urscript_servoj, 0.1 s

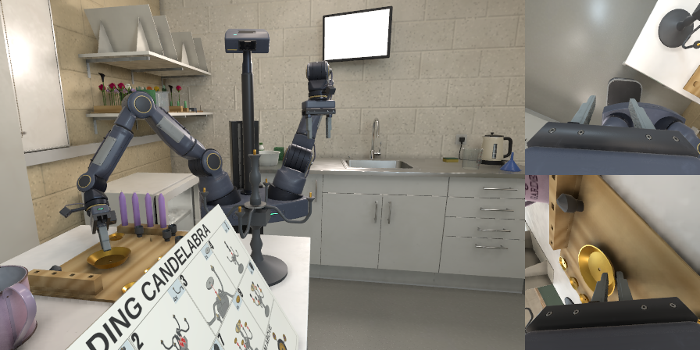R joints 54 29 -9 98 53 46 -38, 389 -523 930, 59 25 -77, -71 -31 -64, 15. L joints -20 -11 8 103 -19 91 26, 304 196 1244, 12 0 -99, 0 -100 0, 60. Torso joints 573. Base. Camera 1343 -249 1330, -96 22 -20, 22 97 -1
servoj([0.9477, 0.5070, -0.1644, 1.7145, 0.9212, 0.8008, -0.6564]) # right
rq_move(221) # right
servoj([-0.3470, -0.1907, 0.1325, 1.7999, -0.3376, 1.5855, 0.4620]) # left
rq_move(116) # left
set_torso([0.573])
set_base([0.000, 0.000, 0.0000])

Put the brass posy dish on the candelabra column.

rq_move(255) # right
set_base([0.000, 0.000, -0.0001])
